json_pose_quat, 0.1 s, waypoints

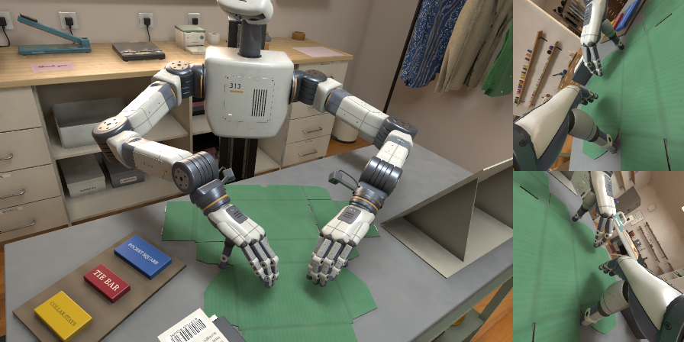R 719 -47 26, 35 5 -94, 50 84 23, 96, tips 16 -9 124, 21 106 124, 4 106 125, -13 107 122, -28 104 102. L 720 132 25, 35 -5 -94, -48 85 -22, 96, tips 18 6 125, 21 -106 124, 4 -106 125, -13 -107 122, -28 -104 102. Base. Camera 1174 -130 562, -83 15 -54, 11 99 10
{"right": {"position": [0.719, -0.047, 0.026], "rotation": [0.163, 0.275, 0.945, 0.074], "gripper": 0.096, "thumb": [0.016, -0.009, 0.124], "index": [0.021, 0.106, 0.124], "middle": [0.004, 0.106, 0.125], "ring": [-0.013, 0.107, 0.122], "little": [-0.028, 0.104, 0.102]}, "left": {"position": [0.720, 0.132, 0.025], "rotation": [0.162, -0.269, 0.947, -0.073], "gripper": 0.096, "thumb": [0.018, 0.006, 0.125], "index": [0.021, -0.106, 0.124], "middle": [0.004, -0.106, 0.125], "ring": [-0.013, -0.107, 0.122], "little": [-0.028, -0.104, 0.102]}, "base": [0.000, 0.000, 0.000]}

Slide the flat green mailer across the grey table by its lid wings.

{"right": {"position": [0.722, -0.053, 0.058], "rotation": [0.165, 0.277, 0.943, 0.081], "thumb": [0.015, -0.010, 0.124]}, "left": {"position": [0.722, 0.140, 0.057], "rotation": [0.164, -0.268, 0.946, -0.081], "gripper": 0.095, "thumb": [0.016, 0.007, 0.125]}, "base": [0.000, 0.001, 0.001]}
